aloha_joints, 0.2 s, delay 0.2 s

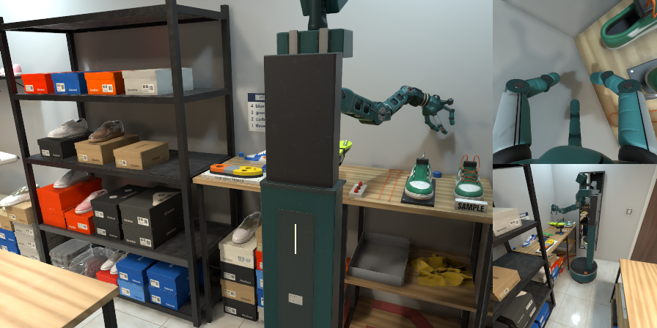R joints 23 63 45 -52 -50 -129, 705 -393 232, 27 -50 -82, -39 72 -57, 56, tips 0 -36 152, 32 18 152, -31 18 152. Torso joints 683. Base. Camera -1168 -340 559, 86 43 -27, 44 -90 -3
[0.399, 1.103, 0.779, -0.900, -0.881, -2.258, 0.38, 0.000, -0.036, 0.152, 0.032, 0.018, 0.152, -0.031, 0.018, 0.152, 0.683, 0.000, 0.000, 0.000]

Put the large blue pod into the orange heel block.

[0.399, 1.108, 0.780, -0.896, -0.884, -2.264, 0.38, 0.000, -0.036, 0.152, 0.032, 0.018, 0.152, -0.032, 0.018, 0.152, 0.653, 0.000, 0.000, 0.000]
